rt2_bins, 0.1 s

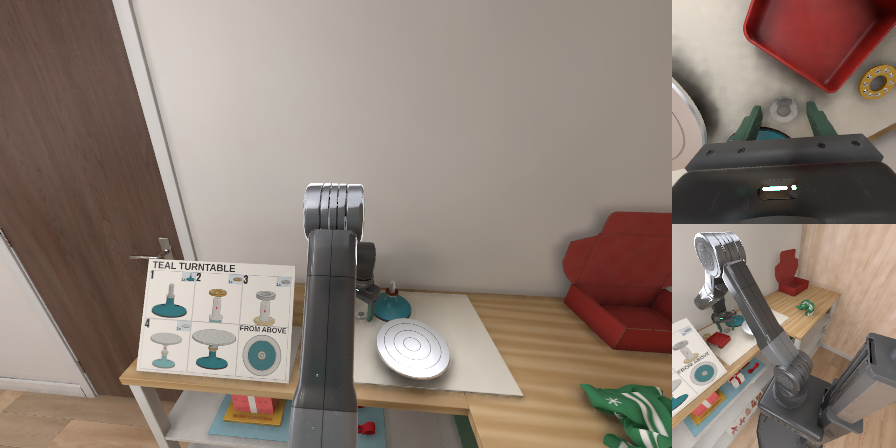R 591 -159 925, 0 0 -100, 76 65 -1, 64. Base. Camera -76 -10 1554, 91 -9 -41, -10 -100 0

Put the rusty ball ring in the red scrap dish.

0 128 128 134 128 128 128 107 128 128 128
